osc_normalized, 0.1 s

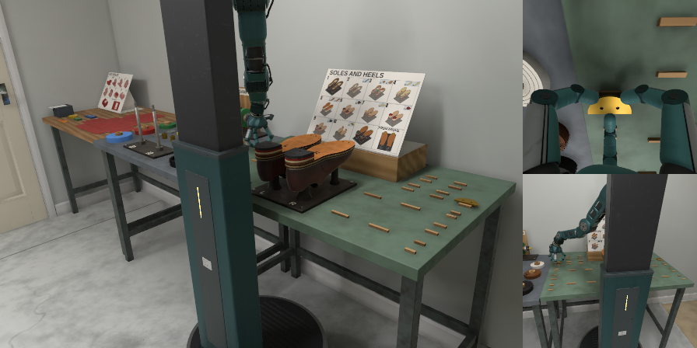R 422 384 19, 0 0 -100, -51 -86 0, 35, tips 0 -26 136, 22 13 137, -22 13 136. Base. Camera -767 -931 553, 63 69 -35, 72 -69 -6

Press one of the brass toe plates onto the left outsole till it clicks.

[-0.003, -0.004, 0.050, 0.000, 0.000, 0.000, 0.72, 0.000, 0.000, 0.000, 0.000, 0.000, 0.000, 0.000, 0.000, 0.000, 0.000, 0.000, 0.000]
